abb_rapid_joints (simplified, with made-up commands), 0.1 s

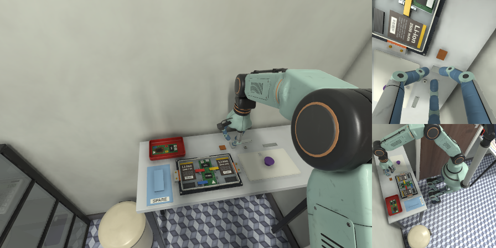R joints -6 29 77 -1 63 1, 556 58 860, -1 1 -100, 100 8 -1, 24, tips 0 -20 146, 17 10 147, -17 10 147. Torso joints 134. Base. Camera 69 217 1390, 73 6 -68, 8 -100 0
MoveAbsJ [-5.8,29.2,76.8,-0.9,62.9,1.3], v10, fine, tool0;
g_MoveTo 23.8;
Set_thumb [0.0,-19.7,146.3];
Set_index [17.1,10.4,146.8];
Set_middle [-17.1,10.3,146.8];
Set_torso [134.3];
Set_base [0.0,0.0,0.0];

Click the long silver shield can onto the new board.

MoveAbsJ [-4.5,30.7,73.9,-1.3,64.2,-7.9], v200, fine, tool0;
g_MoveTo 22.6;
Set_thumb [0.0,-19.4,146.3];
Set_index [16.4,9.7,146.8];
Set_middle [-16.2,9.4,146.8];
Set_base [-0.1,0.0,0.0];
